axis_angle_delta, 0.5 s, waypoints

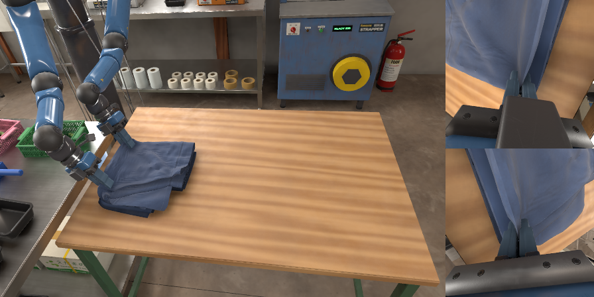R 718 -352 56, 37 32 -87, 71 50 49, 8. L 603 -201 56, 49 14 -86, -68 -55 -48, 8. Base. Camera 1505 -506 786, -57 47 -67, 69 72 -8

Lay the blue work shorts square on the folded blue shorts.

right position: -0.7 -0.4 -0.1; rotation: -0.66 0.75 0.00 3.5; gripper: 0.7
left position: -0.7 -0.4 -0.2; rotation: -0.60 0.79 -0.16 3.5; gripper: 0.5
base: 0.0 0.0 0.0
